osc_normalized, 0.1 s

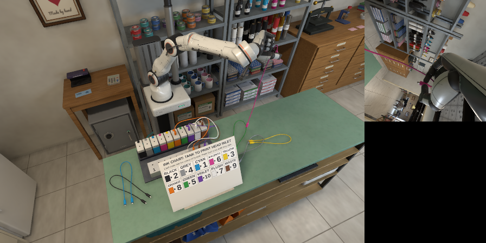R 540 514 1436, 19 93 -31, -98 20 -1, 0, tips 24 52 155, 26 79 157, 9 65 87, -14 62 78, -32 60 71. Base. Camera 1251 -216 1960, -66 20 -73, 35 93 -7

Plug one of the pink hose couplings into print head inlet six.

[0.000, 0.000, 0.000, 0.000, 0.000, 0.000, 1.00, 0.000, 0.000, 0.000, 0.000, 0.000, 0.000, 0.000, 0.000, 0.000, 0.000, 0.000, 0.000, 0.000, 0.000, 0.000, 0.000, 0.000, 0.000]
